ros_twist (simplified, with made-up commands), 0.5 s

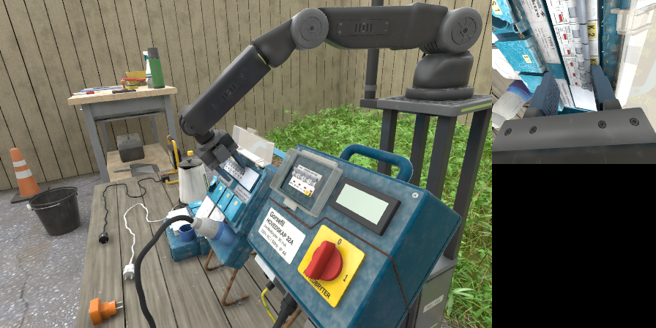R 442 -253 381, -53 0 -85, -85 0 53, 46. Camera 695 407 654, -38 -86 -35, -90 43 -7

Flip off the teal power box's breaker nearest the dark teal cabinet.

twist: {linear: {x: 0.023, y: 0.000, z: -0.014}, angular: {x: 0.00, y: 0.00, z: 0.00}}
gripper: {position: 0.046}
